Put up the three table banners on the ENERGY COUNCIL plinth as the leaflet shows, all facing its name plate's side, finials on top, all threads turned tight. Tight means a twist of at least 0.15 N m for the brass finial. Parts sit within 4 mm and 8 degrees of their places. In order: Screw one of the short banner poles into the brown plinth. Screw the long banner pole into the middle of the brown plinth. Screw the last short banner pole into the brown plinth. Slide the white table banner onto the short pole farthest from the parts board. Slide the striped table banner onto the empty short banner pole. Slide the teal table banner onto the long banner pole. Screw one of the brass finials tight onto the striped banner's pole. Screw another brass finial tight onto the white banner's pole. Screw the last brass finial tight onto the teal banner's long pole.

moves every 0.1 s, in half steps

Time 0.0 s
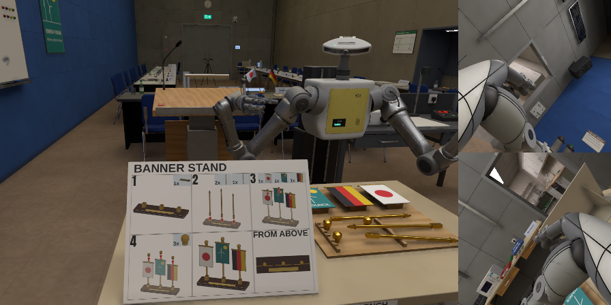C518 R538547544585495448448502414104t509490633i525612635m507613635r489613631e522629624 L699541493402490483480543588103t509510633i525388635m507387635r489387631e736619588

R501498502 L501498502
Li499500500m500502500
Li497500500m499521498r499511501
Li494500500m498547484r499545493
Li493500500m500558458r500563468
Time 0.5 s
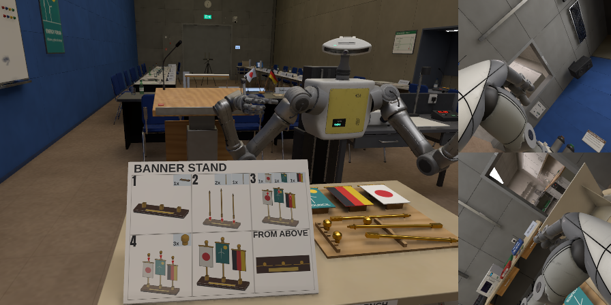C518 R538547544585495448448502414104t509490633i525612635m507613635r489613631e522629624 L699541493402490483480543588087t509510633i520388635m505425626r487419629e736619588

Lm501541454r501553444
Lm502517468r502523451
Lr501504474
Lm500501494r500500492
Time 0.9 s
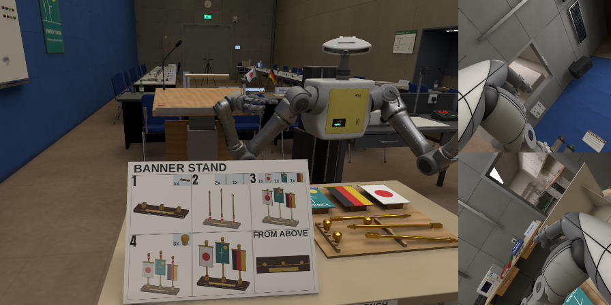C518 R538547544585495448448502414104t509490633i525612635m507613635r489613631e522629624 L699541493402490483480543588072t509510633i517389635m507453585r489457573e736619588

Lm500500495r500500497
R501494502 L501494502
R501486502e501488498 L501486502e500488500
R501474504e502476499 L501474504e500476500
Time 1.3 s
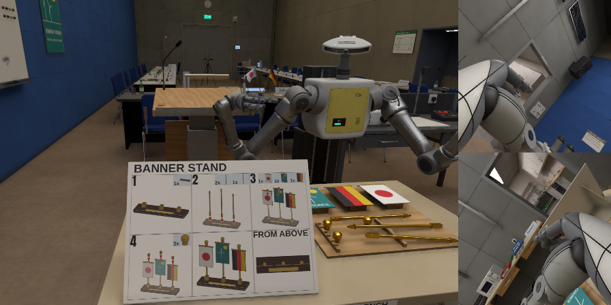C518 R538545544585495448448502414104t509490633i525612635m507613635r489613631e522628624 L699539493402490483480543588072t509510633i517389635m507453580r489457571e736618588

R501462504e502464499 L501462504e498464501
R503452503e496456499 L503454505e501456498
R501442502e488448497 L501444502e502450494
R501448502e493452496 L501448502e501454496
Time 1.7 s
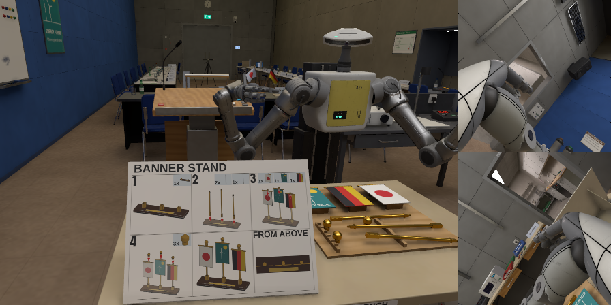C518 R538535544585495448448502414104t509490633i525612635m507613635r489613631e521619624 L699529493402490483480543588072t509510633i517389635m507453580r489457571e736609588

R501456502e501458498 L501454502e501456498
R501458502e502460499 L501458502e500458500
R501454504e500458500 L501456502e500458500
R501454504e500458500 L501456504e500458500
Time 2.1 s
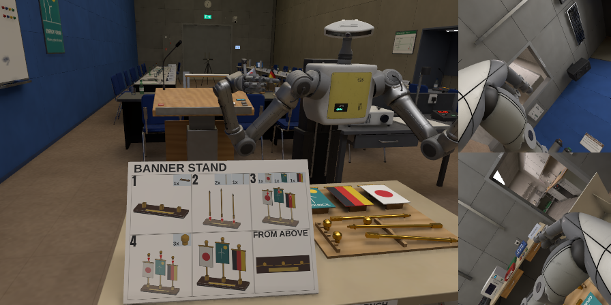C518 R538526544585495448448502414104t509490633i525612635m507613635r489613631e520610624 L699520493402490483480543588072t509510633i517389635m507453580r489457571e737600587

R501454502e501458498 L503454505e500456500
R503456503e501458498 L503456503e498456499
R503456503e501458498 L501456502e498458499
R501458502e502458499 L501458502e498458499
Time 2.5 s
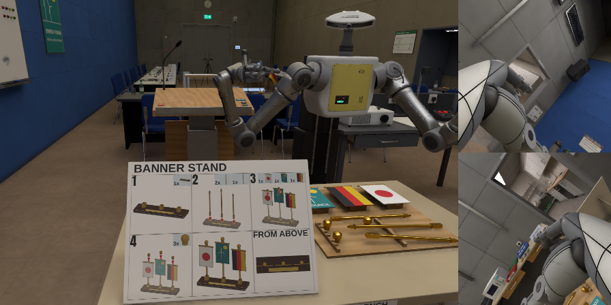C518 R538517544585495448448502414104t509490633i525612635m507613635r489613631e520601624 L699511493402490483480543588072t509510633i517389635m507453580r489457571e737591587

R501456502e502458499 L501456502e500456500
R501454504e501456498 L501454502e500456500
R501454504e501456498 L501454504e500456500
R501456502e501458498 L501456504e500458500
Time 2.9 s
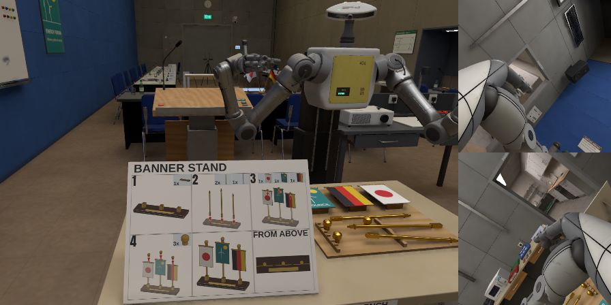C518 R538507544585495448448502414104t509490633i525612635m507613635r489613631e521591624 L699502493402490483480543588072t509510633i517389635m507453580r489457571e737581587

R501462502e504462499 L501462502e498460501
R503470503e512470501 L503472503e497466503
R503484503e510484501 L503486503
hold
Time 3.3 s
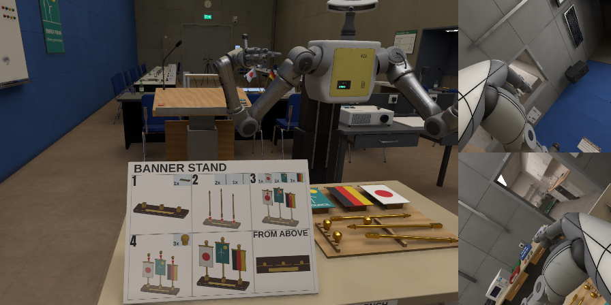C518 R538503544585495448448502414104t509490633i525612635m507613635r489613631e522585624 L699497493402490483480543588072t509510633i517389635m507453580r489457571e736575588

hold
hold
L501496504
R501496504
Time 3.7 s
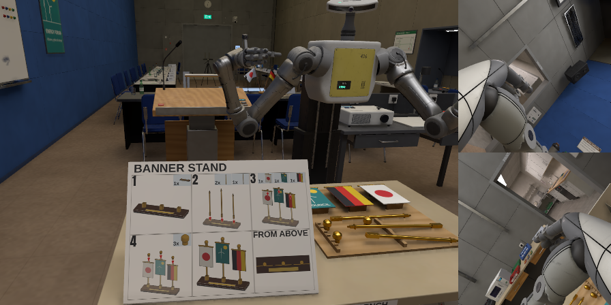C518 R538503544585495448448502414104t509490633i525612635m507613635r489613631e522585624 L699497493402490483480543588072t509510633i517389635m507453580r489457571e736575588

B500498500
B500492499
B500484497
B499476496
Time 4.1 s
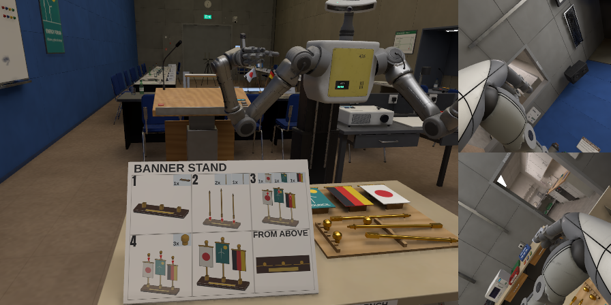C518 R535502544585495448448501415104t509490633i525612635m507613635r489613631e519585623 L695497492402490483480543588072t509510633i517389635m507453580r489457571e733575587

B499468495
B499461494
B499454493
B499448492
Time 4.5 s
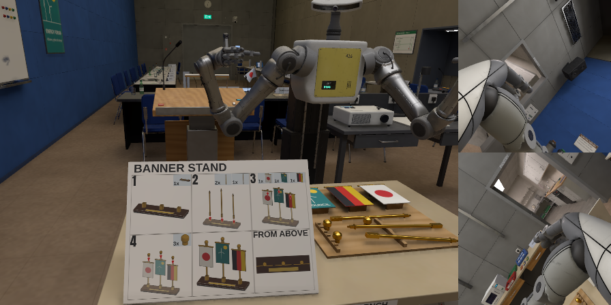C518 R515503541584495446446502416104t509490633i525612635m507613635r489613631e503585622 L675497487402490485482543589072t509510633i517389635m507453580r489457571e716575581

B499443491
B499439490
B499435490
B498432490
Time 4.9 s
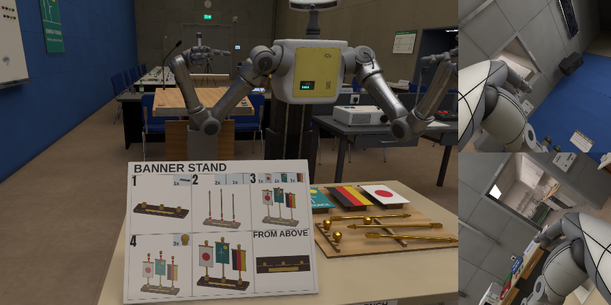C518 R486503538583495444444502417104t509490633i525612635m507613635r489613631e478585619 L645497479401490488485543589072t509510633i517389635m507453580r489457571e690575573

B498431490
B498430489
B499431489
B499432489
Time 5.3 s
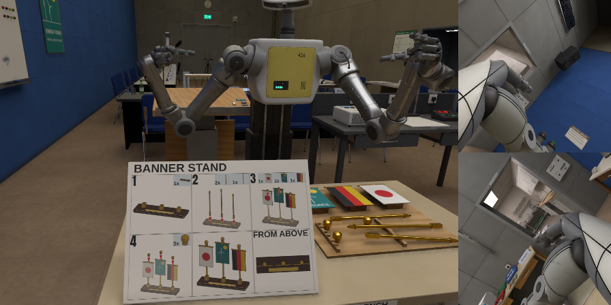C518 R458503535581494442442502419104t509490633i525612635m507613635r489613631e448585616 L614497472401490491487543589072t509510633i517389635m507453580r489457571e659575564

B499435490
B498439490
B498443491
B499448492
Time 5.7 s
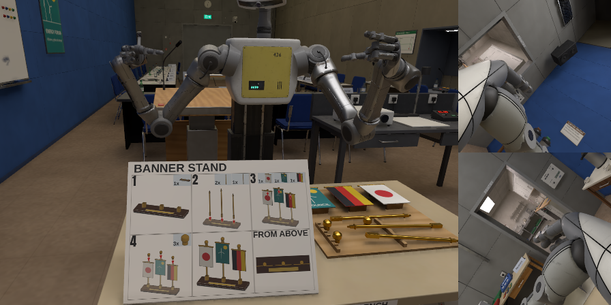C518 R426503534579494439439502421104t509490633i525612635m507613635r489613631e422585615 L581497466401490494490543590072t509510633i517389635m507453580r489457571e631575557

B499455493
B499461494
B499468495
B500476496
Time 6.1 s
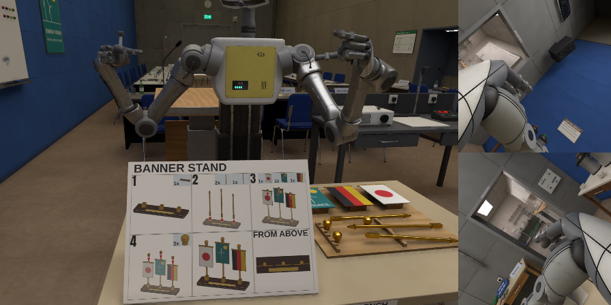C518 R411503533578495438438502422104t509490633i525612635m507613635r489613631e405585615 L564497463401490495491543590072t509510633i517389635m507453580r489457571e613575552

B500484497
B500492499
hold
L505498503
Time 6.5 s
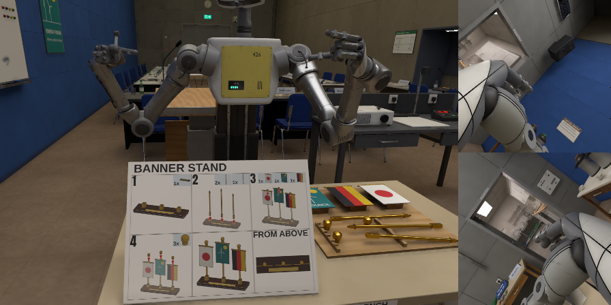C518 R406503533578495438438502422104t509490633i525612635m507613635r489613631e401585615 L559497462401490496492543590072t509510633i517389635m507453580r489457571e608575551

hold
hold
L512500487499502487500t500497501i499501500
L531504469501504473500t501494501i499504501
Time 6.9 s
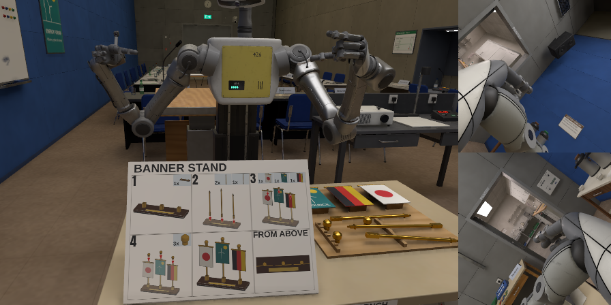C518 R406503533578494438438502422104t509490633i525612635m507613635r489613631e401585615 L561498460400496497495543590070t509509633i516392635m507453580r489457571e610573550

L551508450503508459500t502491500i500507500
L562510438501510451500t502490500i500507500
L566508433500510446500t501490500i500507499
L564508432501508444500t502490498i500508499
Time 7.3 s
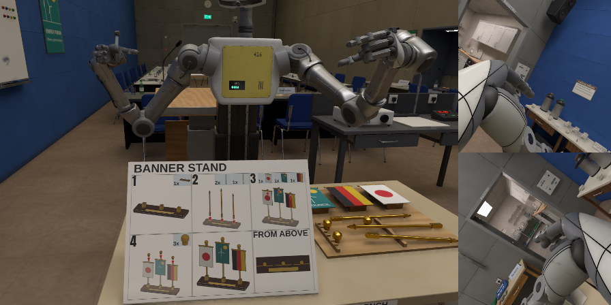C518 R407503533578495437437502422104t509490633i525612635m507613635r489613631e401585615 L572502448403526503514541590054t511497634i516400636m507453580r489457571e623552540

L561508434501508442500t502490494i500509495
L559508435501508442500t502490491i500510492
L553506442501506449500t502491490i500509490
L544506452499504456500t502490494i500509493
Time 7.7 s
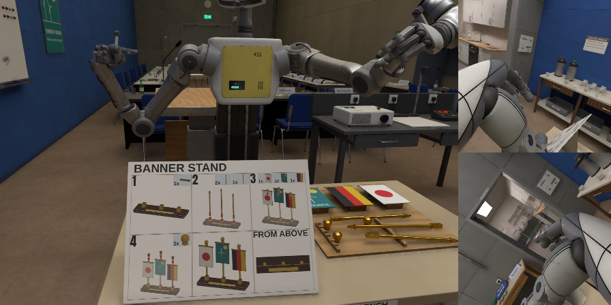C518 R406503533578495437437502422104t509490633i525612635m507613635r489613631e401585615 L586506433422562511536529589032t514482624i516415626m507453580r489457571e623522529

L532506467501502467500t502490497i501509496
L517502482499502479500i501510499
L508500494499500489500i501510500
Lt500498500i500505500
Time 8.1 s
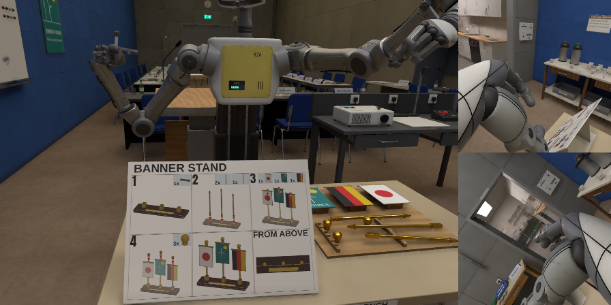C518 R406503533578494438437502422104t509490633i525612635m507613635r489613631e401585615 L589507429431571512540525588017t516474622i517427624m507453580r489457571e618506525

Lt501497500i501505500
hold
Lt501496500
Lt500499500
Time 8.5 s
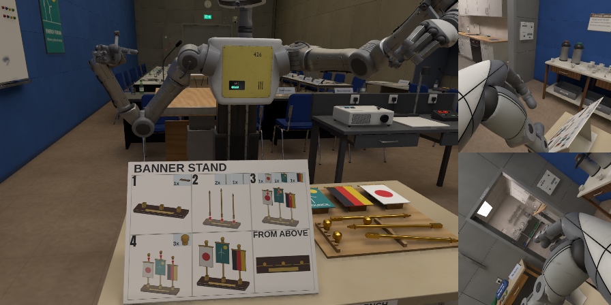C518 R406503533578495438438502422104t509490633i525612635m507613635r489613631e401585615 L589507429431572511540525588012t516471622i518431624m507454580r489457571e618506525

L500498506t500496499i500505498m500499499r500500499
L502498509t500499500i499500500m500499500r501500500
L502498509i500501500
Lt500499501i500498501m500500501r500500501
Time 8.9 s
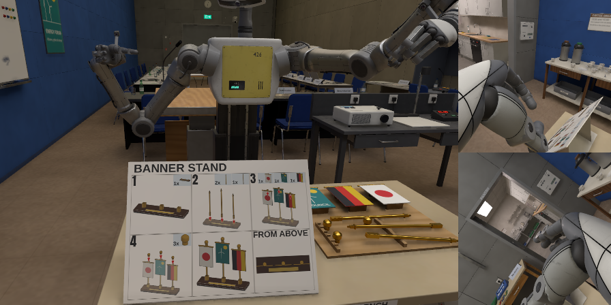C518 R406503533578495438438502422104t509490633i525612635m507613635r489613631e401585615 L589507430431572511540525588011t516469622i518432624m507453580r490457571e619508526

Li500499500
Lt500499500
L507510504501498496500
L519532505503494490500
L533560509504490485500
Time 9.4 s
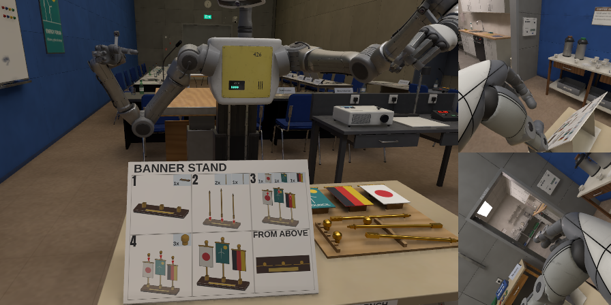C518 R406503533578495438438502422104t509490633i525612635m507613635r489613631e401585615 L592511430434575510539521590010t517468622i518431624m507453580r489457572e620510526

L544586512506484479500
L550602516507482475500
L549606517507482473500
L545606518507484475500
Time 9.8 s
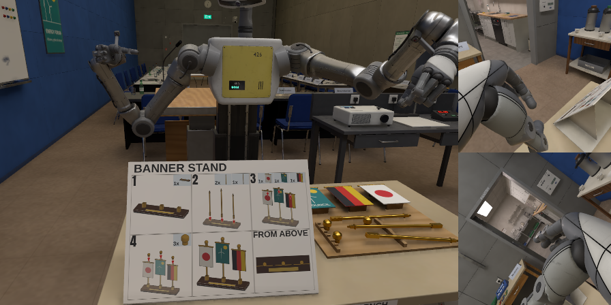C518 R407503533578495438438502422104t509490633i525612635m507613635r489613631e401585615 L602533432448585507530510595010t517468622i518431624m507453580r489457572e627524532

L544606520504484476500
L542608520504484478500
L542608520504484478500
L542608520503486480500
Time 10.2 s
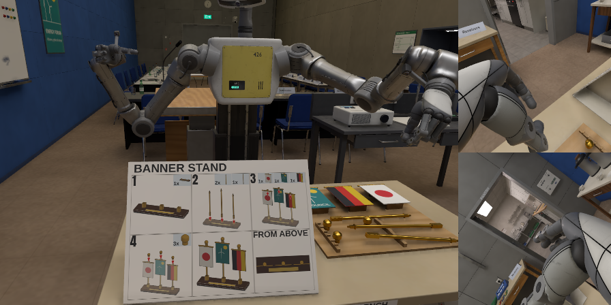C518 R406503533578495438438502422104t509490633i525612635m507613635r489613631e401585615 L612557436462592505519503598010t517468622i518431624m507453580r489457572e633537540

L542610520503486480500
L542608520501486480500
L540608519501486482500
L540610519501486482500
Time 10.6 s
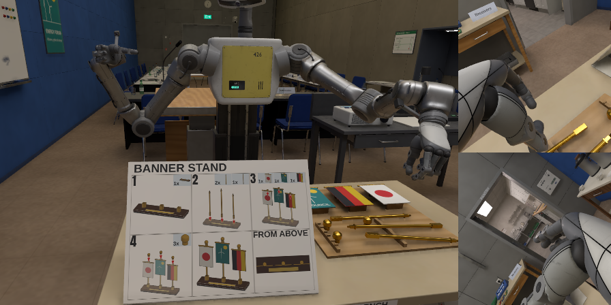C518 R406503533578495438438502422104t509490633i525612635m507613635r489613631e401585615 L620577439473596503511500599010t517468622i518431624m507453580r489457572e635549548

L541610517501484482500
L539606515499484481500
L538600512498484483500
L531584506498488485500
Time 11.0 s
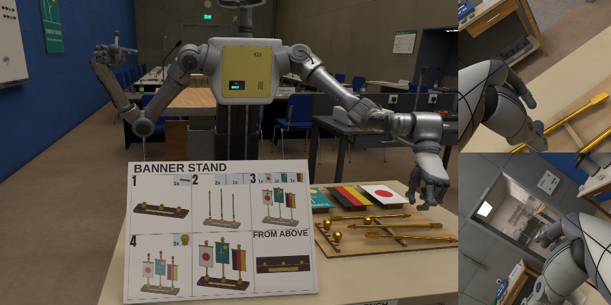C518 R406503533578495438438502422104t509490633i525612635m507613635r489613631e401585615 L630603442486599501498499600010t517468622i518431624m507453580r489457572e634558554

L522560502499492489500
L514532502498494493500
L506512502
hold
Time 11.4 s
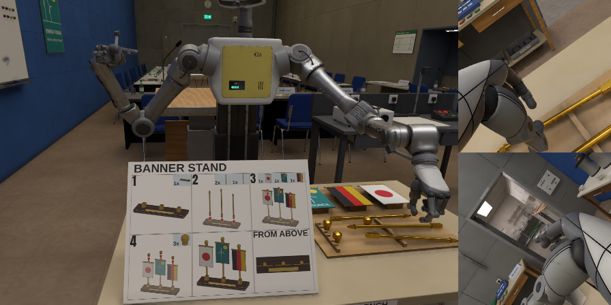C518 R406503533578495438438502422104t509490633i525612635m507613635r489613631e401585615 L633609442490600500495500600010t517468622i518431624m507453580r489457572e632562555

hold
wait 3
L502496501
hold
hold
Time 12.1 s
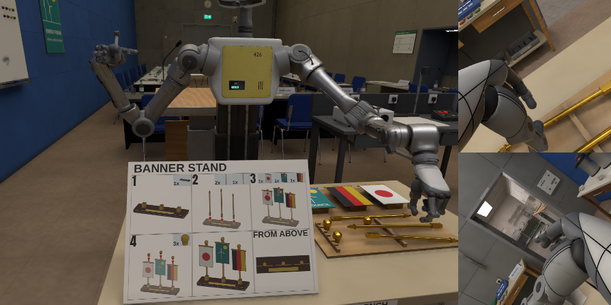C518 R406503533578495438438502422104t509490633i525612635m507613635r489613631e401585615 L633609441490600500495500600010t517468622i518431624m507453580r489457572e632561555

hold
L497516497
L493534494501500498500
L490546491
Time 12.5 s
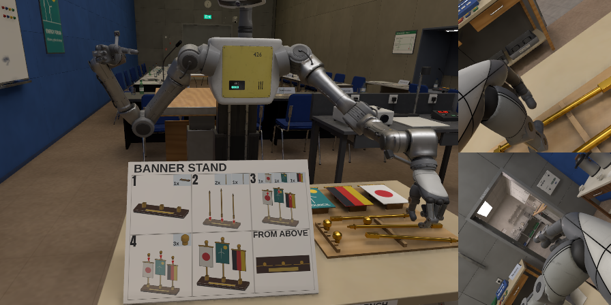C518 R406503533578495437437502422104t509490633i525612635m507613635r489613631e401585615 L632614440491600500495499600010t517468622i518431624m507453580r489457572e630562553

L490548491499500496500
L493542494
L496534499
L498524501
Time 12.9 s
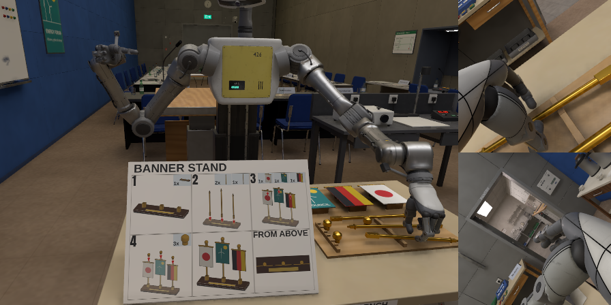C518 R406503533578495438438502422104t509490633i525612635m507613635r489613631e401585615 L630623439492600500495500600010t517468622i518431624m507453580r489457572e625564551

L499516504
hold
hold
L499498502t500498500i500502500
Lt501495500i501505500
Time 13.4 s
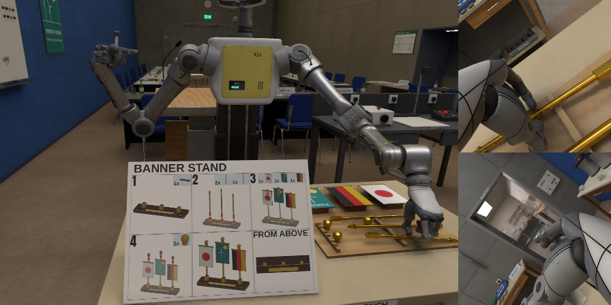C518 R406503533578495438438502422104t509490633i525612635m507613635r489613631e401585615 L630624439492600500495500600009t517468622i518431624m507453580r489457572e625565551

hold
L501498502t501495500i500505500
Lt501495500i500505500
Lt501495500i500505500
